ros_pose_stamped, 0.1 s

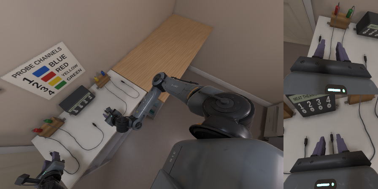R 501 -57 57, 82 0 -57, 0 -100 0, 37. L 534 290 129, 81 0 -59, 0 -100 0, 37. Base. Camera 196 -51 722, 26 -36 -90, -81 -58 0
right_pose: {position: {x: 0.5013, y: -0.0567, z: 0.0571}, orientation: {x: 0.885, y: 0.002, z: 0.465, w: 0.002}}
right_gripper: {position: 0.0375}
left_pose: {position: {x: 0.5336, y: 0.2896, z: 0.1286}, orientation: {x: -0.892, y: 0.001, z: -0.452, w: 0.002}}
left_gripper: {position: 0.0375}
base: {forward: 0.0000, left: 0.0000, turn_left: 0.000}

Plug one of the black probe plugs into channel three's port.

right_pose: {position: {x: 0.5205, y: -0.0570, z: 0.0338}, orientation: {x: 0.882, y: -0.002, z: 0.472, w: 0.002}}
left_pose: {position: {x: 0.5339, y: 0.2895, z: 0.1293}, orientation: {x: -0.892, y: 0.001, z: -0.453, w: 0.002}}
base: {forward: 0.0001, left: 0.0001, turn_left: 0.000}
